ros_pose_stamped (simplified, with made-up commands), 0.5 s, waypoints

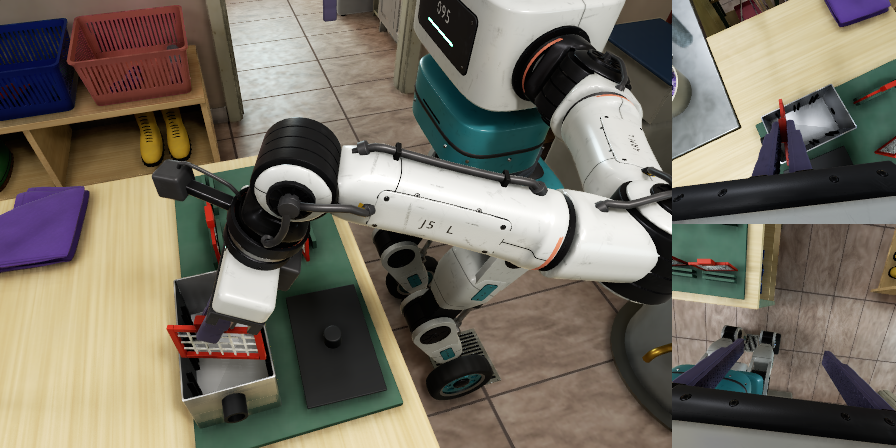R 300 -221 274, 0 0 -100, 0 -100 0, 128. L 577 399 198, 41 -12 -91, -28 -96 0, 11. Base. Camera 513 690 669, -17 -64 -75, -97 26 1
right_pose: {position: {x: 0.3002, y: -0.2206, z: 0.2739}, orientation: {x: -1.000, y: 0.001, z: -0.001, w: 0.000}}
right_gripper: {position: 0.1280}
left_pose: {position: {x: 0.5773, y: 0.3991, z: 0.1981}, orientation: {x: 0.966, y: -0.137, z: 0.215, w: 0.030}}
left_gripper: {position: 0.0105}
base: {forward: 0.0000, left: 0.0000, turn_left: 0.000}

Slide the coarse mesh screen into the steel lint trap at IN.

right_pose: {position: {x: 0.3003, y: -0.2206, z: 0.2739}, orientation: {x: -1.000, y: 0.001, z: -0.001, w: 0.000}}
left_pose: {position: {x: 0.5771, y: 0.3982, z: 0.1598}, orientation: {x: 0.977, y: 0.008, z: 0.215, w: -0.004}}
left_gripper: {position: 0.0002}
base: {forward: -0.0002, left: 0.0000, turn_left: 0.000}
